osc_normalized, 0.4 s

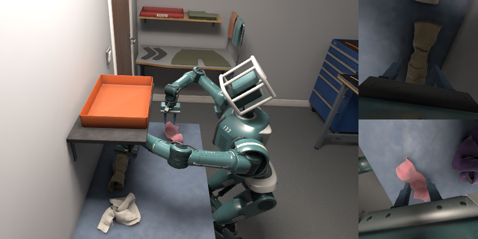R 391 -216 152, 0 0 -100, 100 -1 0, 41. L 620 78 93, 25 2 -97, 97 0 25, 75. Base. Camera 398 1051 1028, -4 -83 -56, -100 1 6

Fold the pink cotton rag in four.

[0.000, 0.000, 0.000, 0.000, 0.000, 0.000, 0.26, 0.000, 0.000, 0.000, 0.000, 0.000, 0.000, -0.36, -0.120, -0.280, 0.004]
